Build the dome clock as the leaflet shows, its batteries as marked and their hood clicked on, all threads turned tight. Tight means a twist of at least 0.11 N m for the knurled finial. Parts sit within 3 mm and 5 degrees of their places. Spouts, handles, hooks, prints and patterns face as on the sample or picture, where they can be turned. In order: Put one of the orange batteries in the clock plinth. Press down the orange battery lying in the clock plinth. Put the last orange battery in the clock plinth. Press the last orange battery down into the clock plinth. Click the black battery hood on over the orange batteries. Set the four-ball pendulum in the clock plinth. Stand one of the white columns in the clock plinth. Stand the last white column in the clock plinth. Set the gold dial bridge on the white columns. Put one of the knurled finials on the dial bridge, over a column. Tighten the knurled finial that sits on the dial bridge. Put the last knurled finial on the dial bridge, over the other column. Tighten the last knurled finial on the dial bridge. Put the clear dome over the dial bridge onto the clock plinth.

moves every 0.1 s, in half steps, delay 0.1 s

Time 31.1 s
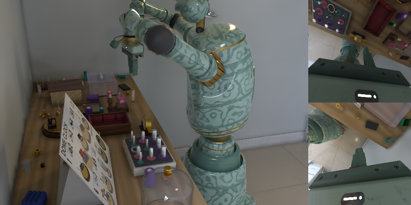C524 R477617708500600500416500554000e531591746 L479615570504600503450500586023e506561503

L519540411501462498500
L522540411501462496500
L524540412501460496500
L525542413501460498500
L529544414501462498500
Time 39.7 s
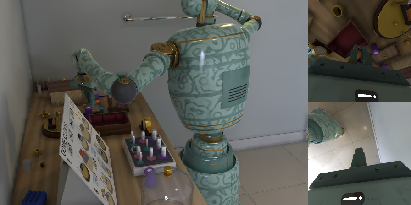C524 R579617751500600500488500599000e644590733 L431653582509599511423500564013e474612523

L449494506495564506500e448498532
L447498507495564506500e454496529
L447500507496564507500e459500528
L448502505499564507500e462498528
L448502505499564507500e469502526
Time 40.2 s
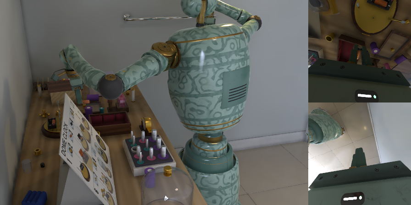C524 R579617751500600500488500599000e644590733 L418653584509600503466500594013e461611530

L447504507499562507500
L448504508501562508500
L448510508501564508500
L445510508502566507500e476500524
L445510508502564507500
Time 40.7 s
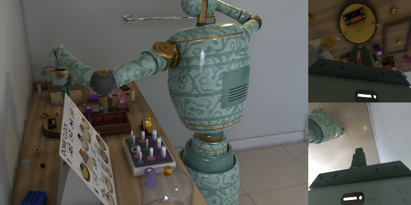C524 R579617751500600500488500599000e644590733 L404654586504600499524500597013e453610537

L447510509503564508500
L448512511505564507500
L447516509505564507500
L447518509505564507500
L448524511506564505500
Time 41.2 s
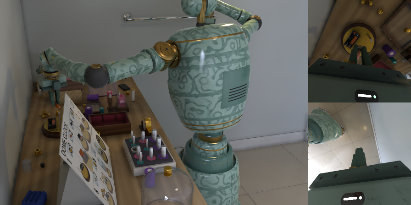C524 R579617751500600500488500599000e644590733 L388658589499600502579500562013e447606544

L451528511505558504500
L467532508505540504500
L483532504503522503500e491498513
L494520500e497506503
L500506500
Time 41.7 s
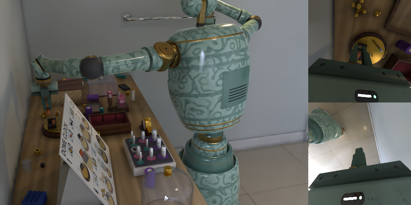C524 R579617751500600500488500599000e644590733 L379666590499600505596500528013e441600551

hold
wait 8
L501498498
hold
hold
L508512491504500501500
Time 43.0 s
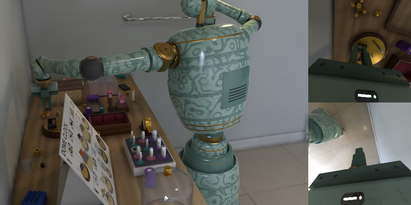C524 R579617751500600500488500599000e644591733 L379666590499600506596500528013e441600551

L514526481510500504500
L514532478511498502500
L510530482507498501500
L508528488500500500500e502500494
L505522488491500498500
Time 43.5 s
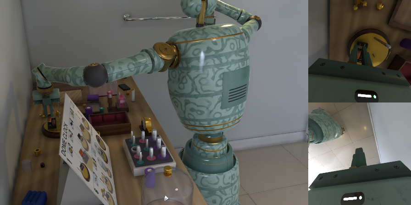C524 R579617751500600500488500599000e644590733 L382673586497599512596499529013e445605545

L504514490485500495500
L502510494481500494500
L502506494485500495500
hold
hold
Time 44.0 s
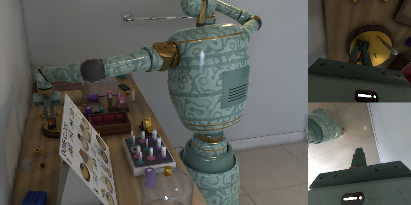C524 R579617751500600500488500599000e644590733 L382676585501600501596499529013e442602550

hold
L500502497500500500510
L500500497500500500506
hold
hold
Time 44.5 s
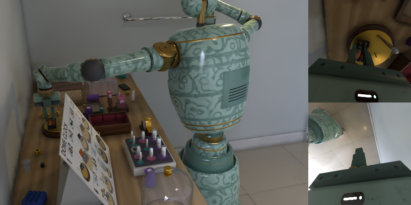C524 R579617751500600500488500599000e644590733 L382676584501600500596499529019e442602550

hold
L500494500
L500488500
L502482501
L503480500
L507488498
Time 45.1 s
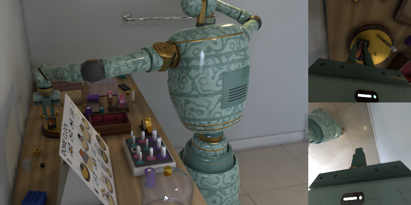C524 R579617751500600500488500599000e644590733 L382674585501600500596499529019e443602549

L510498498498500499500
L510502498
hold
hold
L500500500499500502481
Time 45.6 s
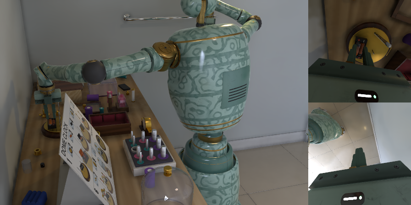C524 R579617751500600500488500599000e644590733 L384673584501600500596499529019e444603548

hold
hold
hold
L500500500
L500508500
L501516498
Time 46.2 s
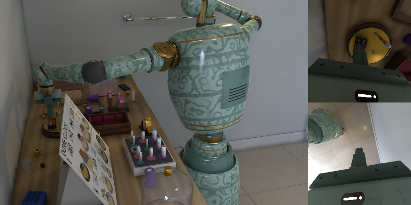C524 R579617751500600500488500599000e644590733 L384673584501600499596500529000e443603548

L502514494
L504510490
L505512485
L506512481
L507512480
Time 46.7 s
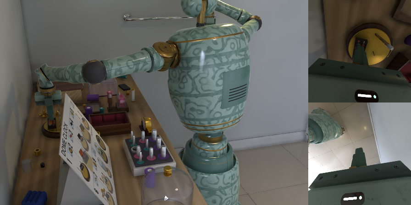C524 R579617751500600500488500599000e644590733 L384675584500600500596500528000e444603547

L506508481e502498494
L505510485
L502510491
hold
hold
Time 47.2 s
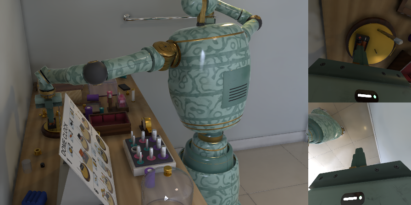C524 R579617751500600500488500599000e644590733 L385677581500600500596500529000e445603546

hold
L502492494
L502470494
L506438508
L516418522501498498540
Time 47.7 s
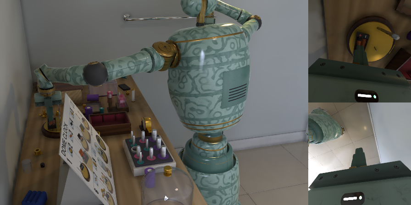C524 R579617750500600500488500599000e644590733 L385672581501600499596500529000e445604545

L527420542501498498540
L536430563498498499540
L544442578498496499513
L550452586500496500500
L552460587500496500500
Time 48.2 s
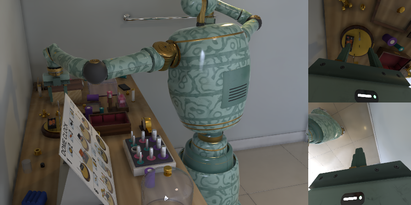C524 R579617751500600500488500599000e644590733 L394654596501600499595500531052e445602545

L553466588501496498500
L555474593
L555478593501496498500
L555482593
L552484593501496498500
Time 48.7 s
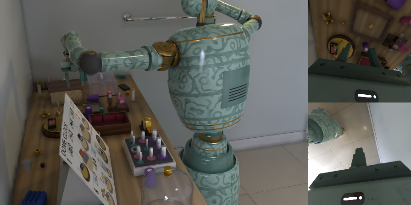C524 R579617751500600500488500599000e644590733 L407646620500600499594500535052e439596554

L555488593501496498500
L555492593500496500500
L555496595500496500500
L553498594501496498500
L553500591503496500500
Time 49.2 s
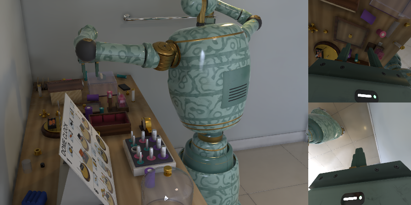C524 R579617751500600500488500599000e644590733 L422644645500600499592500538052e433588572

L553502591e493474584
L553506594503496500500
L553508594
L553514591500496500500
L552516590500496500500
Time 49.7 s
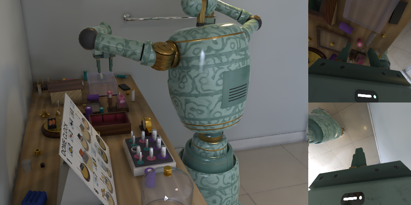C524 R579617751500600500488500599000e644590733 L434646668500600499591500541052e431583596

L552520593503496500500
L550524591503496500500
L550530589
L549536587502496501500
L547544583
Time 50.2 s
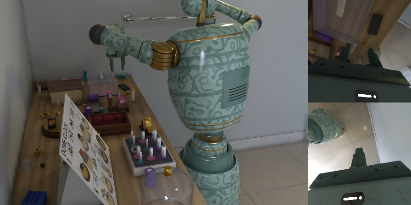C524 R579617751500600500488500599000e644590733 L448652692501600499590500544052e437584622

L544552578503496500500
L534562564
L525570551
L512560529
L504544511
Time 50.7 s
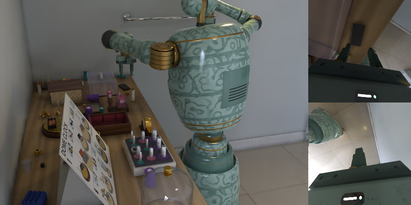C524 R579617751500600500488500599000e644590733 L460669712501600499589500547052e448594642

L499522502
L498506499502498501500
hold
hold
hold
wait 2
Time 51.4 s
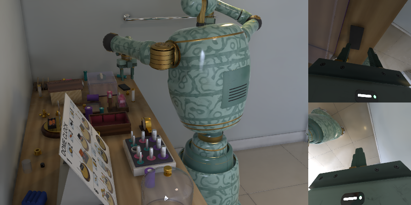C524 R579617751500600500488500599000e644590733 L460674713500600500588500547052e449598644

Re497508503 L490516499e493516499
L480532499500498500500
L477544499
L482538500500498500500
L491536498
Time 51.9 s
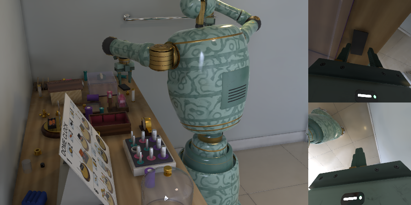C524 R579617751500600500488500599000e643591734 L456681713500600500588500548052e448603644

L494530500
L497518500
hold
hold
L501498498502500501460
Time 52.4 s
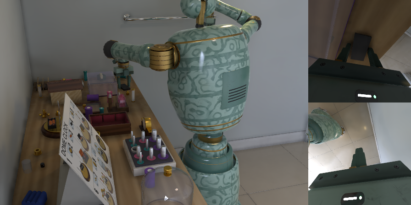C524 R579617751500600500488500599000e644591734 L455686713500600500588500548052e449607645

L501500498500500500460
L501500498500500500460
L500500500500500500490
L500500500500500500490
L501500498500500500490
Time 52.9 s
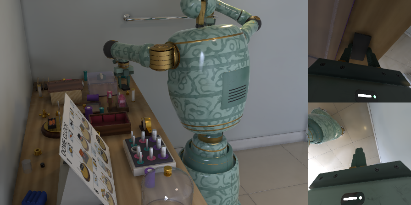C524 R579617751500600500488500599000e644591734 L455686713500600500588500548042e449607644

hold
hold
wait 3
L498484499
L498466499
L500448500
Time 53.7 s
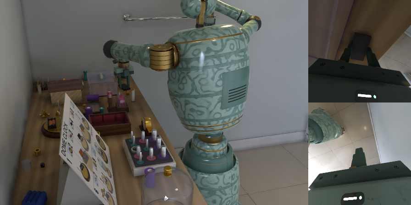C524 R579617751500600500488500599000e644591734 L455685712500600500588500548042e449607644

L501434498
L497416492
L489404480
L474410456500502500500e471440454
L461428432
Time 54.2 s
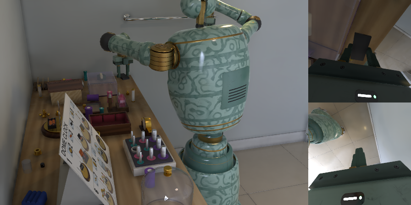C524 R579617751500600500488500599000e644591734 L454666711500600500587500548042e445595640

L450448417498504499500
L444462409498504499500
L442472405498504499500
L444478403498504499500
L442484402499506502500
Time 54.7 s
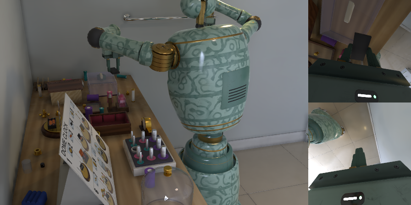C524 R579617751500600500488500599000e644591734 L441652690500600501589500546042e435587618

L441488401
L441492404497504500500
L441494404498504499500
L441494404500504500500
L441494401499504502500
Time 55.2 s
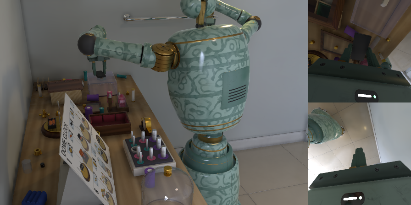C524 R579617751500600500488500599000e644591734 L426649665500600501591500542042e430589592

L442494402499506502500
L441496404
L441496404500504500500
L441496404498504499500
L441498401497504500500
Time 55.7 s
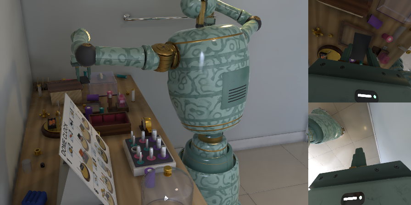C524 R579617751500600500488500599000e644591734 L410648639500600501593500538042e433594569

L441498404499504502500
L441500404499506502500
L441500404
L442504405499504502500
L444508406500504503500
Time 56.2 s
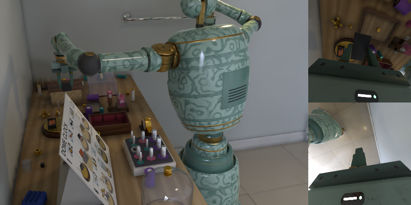C524 R579617751500600500488500599000e644591734 L394648613500600501594499534042e438598556

L442512405500504503500
L442518405500504500500
L445532410500504500500
L450548420499504502500
L462566440
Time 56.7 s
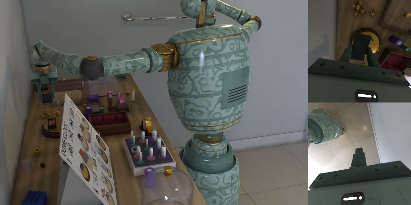C524 R579617751500600500488500599000e644591734 L379652588501600502595499530042e441600551

L475578462
L488570484500502503500
L495550496
L499526502
hold
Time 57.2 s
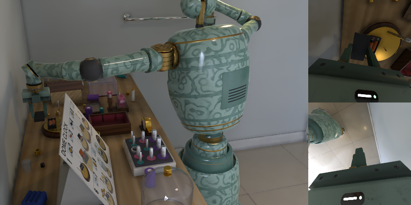C524 R579617751500600500488500599000e644591734 L373669578500600501596500528042e440602553

hold
hold
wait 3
L515500505498500493500
L531502511498498487500
L542504513497498485500
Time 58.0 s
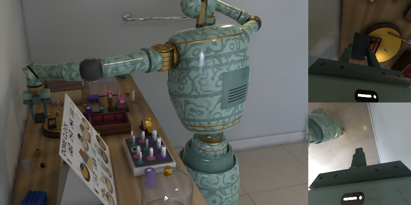C524 R579617751500600500488500599000e644591734 L373670579500600501596500528042e440602553

L545506512496500483500
L535508509496500486500
L523512507498500490500
L513514503
L506514500
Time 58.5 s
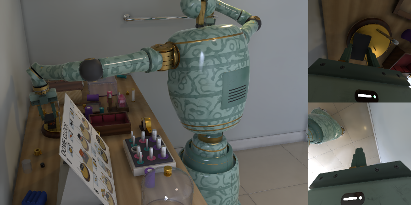C524 R579617751500600500488500599000e644591734 L383673582514599498595488529042e440603553

L505508497
L510502495502500501500
L508502494502498510500
L504506498504498517500
L503506500504500517500
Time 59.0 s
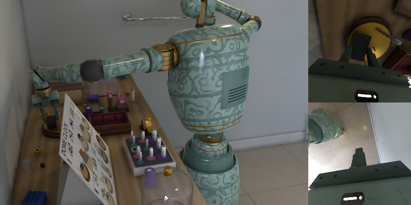C524 R579617751500600500488500599000e644591734 L385675581511599499595490529042e442603550

L502506501504500514500
hold
hold
L500500500500500500500
hold
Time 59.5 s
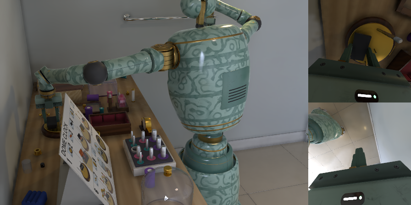C524 R579617751500600500488500599000e644591734 L385676581501600501596499529042e445603546

hold
L500504500
L500510500
L499514502
L499520502
L497524500
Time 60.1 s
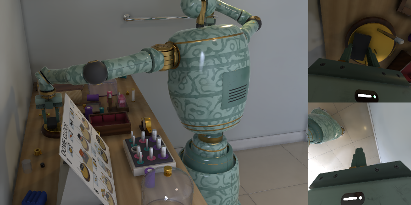C524 R580617751500600500488500599000e644591734 L385677581501600500596499529042e445603546

L497528500
hold
hold
hold
L497522500
L499516502
